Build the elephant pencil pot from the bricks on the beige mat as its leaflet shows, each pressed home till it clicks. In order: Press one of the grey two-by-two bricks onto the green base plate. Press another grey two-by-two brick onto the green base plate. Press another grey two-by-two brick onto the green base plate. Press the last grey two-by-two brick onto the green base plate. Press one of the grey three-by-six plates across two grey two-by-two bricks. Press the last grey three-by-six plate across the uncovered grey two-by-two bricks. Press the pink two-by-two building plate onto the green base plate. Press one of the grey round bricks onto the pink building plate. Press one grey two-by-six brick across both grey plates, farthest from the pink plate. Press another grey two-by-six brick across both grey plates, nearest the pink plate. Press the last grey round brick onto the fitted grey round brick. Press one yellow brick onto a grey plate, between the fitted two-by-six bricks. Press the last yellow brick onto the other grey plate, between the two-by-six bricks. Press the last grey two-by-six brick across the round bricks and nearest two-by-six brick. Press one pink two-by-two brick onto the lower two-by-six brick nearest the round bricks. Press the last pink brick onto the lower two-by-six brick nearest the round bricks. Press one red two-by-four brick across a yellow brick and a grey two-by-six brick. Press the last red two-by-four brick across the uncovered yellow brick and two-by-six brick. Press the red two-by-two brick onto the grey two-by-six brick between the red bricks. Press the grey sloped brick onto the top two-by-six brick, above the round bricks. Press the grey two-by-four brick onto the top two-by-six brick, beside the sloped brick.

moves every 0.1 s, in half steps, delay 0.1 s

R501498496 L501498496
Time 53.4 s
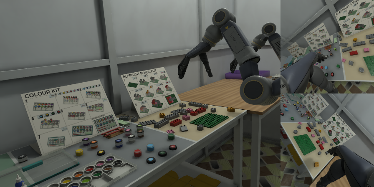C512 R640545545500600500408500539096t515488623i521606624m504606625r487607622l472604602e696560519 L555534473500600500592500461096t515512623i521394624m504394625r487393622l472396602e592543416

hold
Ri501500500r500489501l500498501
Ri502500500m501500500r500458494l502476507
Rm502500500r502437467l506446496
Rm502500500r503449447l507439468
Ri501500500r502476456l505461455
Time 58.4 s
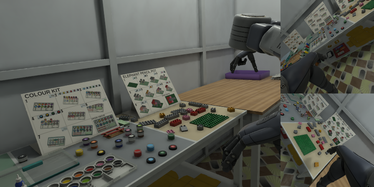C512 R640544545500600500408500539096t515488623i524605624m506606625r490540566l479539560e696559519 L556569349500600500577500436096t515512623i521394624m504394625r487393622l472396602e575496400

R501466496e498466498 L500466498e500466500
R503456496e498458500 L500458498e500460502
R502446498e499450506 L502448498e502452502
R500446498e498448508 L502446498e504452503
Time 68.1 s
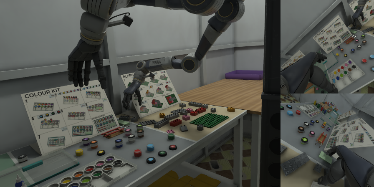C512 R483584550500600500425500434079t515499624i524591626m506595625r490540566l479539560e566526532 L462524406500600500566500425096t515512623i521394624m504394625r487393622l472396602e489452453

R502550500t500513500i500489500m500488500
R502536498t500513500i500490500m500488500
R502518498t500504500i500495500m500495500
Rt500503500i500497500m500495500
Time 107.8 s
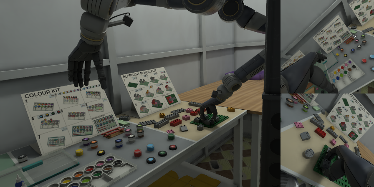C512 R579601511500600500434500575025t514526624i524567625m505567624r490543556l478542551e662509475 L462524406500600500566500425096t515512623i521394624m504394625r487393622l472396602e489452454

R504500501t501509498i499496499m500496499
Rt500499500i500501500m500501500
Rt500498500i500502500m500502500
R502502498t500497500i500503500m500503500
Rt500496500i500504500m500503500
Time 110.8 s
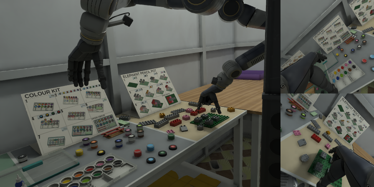C512 R580586511500600500434500575072t515488623i515606623m506544574r490540566l478539559e667501477 L462524406500600500566500425096t515512623i521394624m504394625r487393622l472396602e489452454

R491458527500502500500t500511501i500488502e510502533
R483468556500504500500t500515501i500488501e498526549
R471486582500506500500t500513498i500488493e484554560
R465498593500508500500t500510492i500489488e473566564
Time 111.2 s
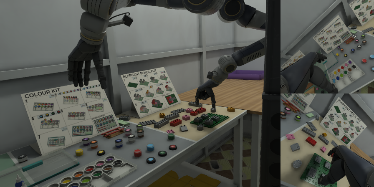C512 R576580520500600500436500577053t515501624i515592625m506544574r490540566l478539559e668503483 L462524406500600500566500425096t515512623i521394624m504394625r487393622l472396602e489452454

R463502592500508500500t501512485i501488483e464566558
R463506592500508500500t501510485i501490488e458562549
R465506593502508500500t501511489i500496494e451558541
R465504593502508500500t500504495i500497498e446556536
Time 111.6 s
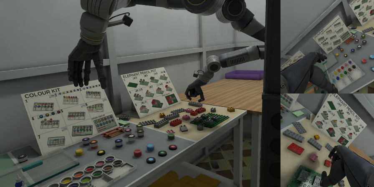C512 R568581541500600499441500581030t516515609i516576608m506544574r490540566l478539559e660517497 L462524406500600500566500425096t515512623i521394624m504394625r487393622l472396602e489452454

R465504593502508500500t500503498i500498500e438556532
R466506595502508500500i500498500e431556527
R466508595502508500500t500505499i501495499m500500498r500500498l500500499e422554521
R467516593502508500500t500501500i500499500m501500500r499500500l501500500e414552513
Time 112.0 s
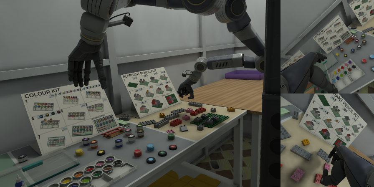C512 R560582562500600499445501584025t516519606i516574608m506544574r490540566l478539559e647530504 L462524406500600500566500425096t515512623i521394624m504394625r487393622l472396602e489452454

R468528585502508500500t500504500i500495499m500500499r500500499l501500499e409546506
R477546563502506500500t500499501i499502501m500500501r500500501l500500501e427532499
R488560538i500502500l500500501e450520496
R498558520e473510494
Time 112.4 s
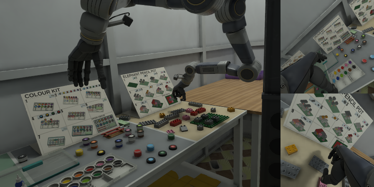C512 R553591578500600498449501586021t516522606i517572607m506544573r490540565l479539559e629539506 L462524406500600500566500425096t515512623i521394624m504394625r487393622l472396602e489452454

R503546507i500501500e489504496
R504524501e496502499
R502508500e498500500
R502500500e498500500
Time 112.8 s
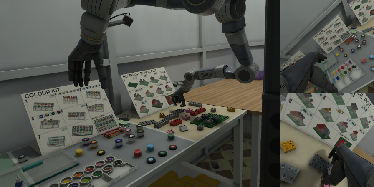C512 R553599579500600500449500586023t516521607i517574607m506544574r490540566l479539560e625541505 L463524406500600500566500425096t515512623i521394624m504394625r487393622l472396602e489452454

Re498500500
hold
hold
R502518498500502500500
R502538498
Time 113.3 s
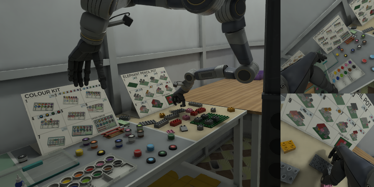C512 R553599580500600500450500586023t516521607i517574607m506544574r490540566l479539560e625541505 L462524406500600500566500425096t515512623i521394624m504394625r487393622l472396602e489452454

R502538498
R500528498
R502514498
hold
